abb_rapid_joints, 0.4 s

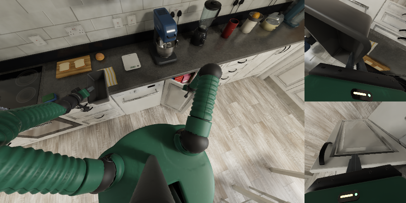R joints 36 68 -2 96 -13 -12 12, 489 -522 677, 37 -26 -89, 58 81 0, 0. L joints 53 27 34 126 -66 -20 53, 573 269 977, 74 -23 -63, 1 94 -33, 10. Torso joints 786. Base. Camera 91 -19 1582, 39 -13 -91, -31 -95 0
T_ROB_R: MoveAbsJ [36.1,68.2,-2.1,96.4,-12.5,-11.9,12.1], vmax, fine, tool0;
T_ROB_R: g_MoveTo 0.0;
T_ROB_L: MoveAbsJ [52.7,26.7,34.2,126.2,-66.4,-19.8,52.6], vmax, fine, tool0;
T_ROB_L: g_MoveTo 10.1;
Set_torso [786.5];
Set_base [0.0,0.0,0.0];

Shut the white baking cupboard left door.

T_ROB_R: MoveAbsJ [39.1,75.0,-0.1,80.7,-14.5,-9.3,11.5], vmax, fine, tool0;
T_ROB_L: MoveAbsJ [53.0,26.7,34.3,126.3,-66.6,-20.0,53.0], vmax, fine, tool0;
T_ROB_L: g_MoveTo 0.0;
